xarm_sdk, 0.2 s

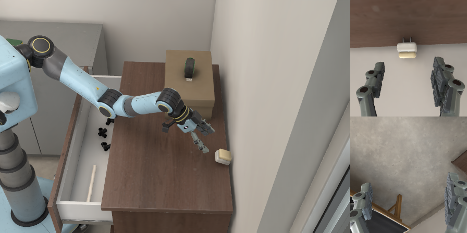R 380 -367 830, 0 0 -100, 0 100 0, 104. L 722 478 1046, 52 38 -77, -59 81 0, 74. Camera 1317 -320 2174, -48 51 -71, 70 72 3
right.set_servo_cartesian([379.8, -366.8, 830.0, 180.0, -0.1, -180.0])
right.set_gripper_position(850)
left.set_servo_cartesian([721.6, 477.5, 1046.0, -179.9, 39.9, -143.8])
left.set_gripper_position(607)

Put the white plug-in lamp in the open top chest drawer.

right.set_servo_cartesian([379.8, -366.8, 829.6, 179.9, 0.0, -180.0])
left.set_servo_cartesian([740.1, 483.7, 1026.5, -179.9, 39.9, -139.9])
left.set_gripper_position(611)
